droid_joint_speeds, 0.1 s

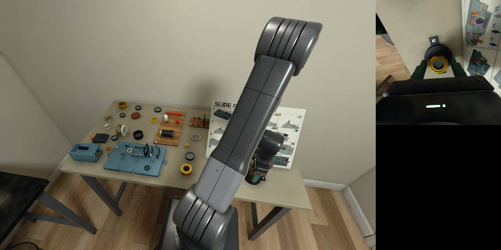R joints 27 47 111 0 22 70, 359 -223 40, 0 0 -100, 99 -13 0, 61. Torso joints 526. Base. Camera -88 13 751, 70 12 -70, 17 -99 0

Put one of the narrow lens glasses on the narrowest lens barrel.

[-0.01, -0.26, 0.00, 0.00, 0.27, -0.04, 0.45, 0.000, 0.000, 0.000, 0.00]
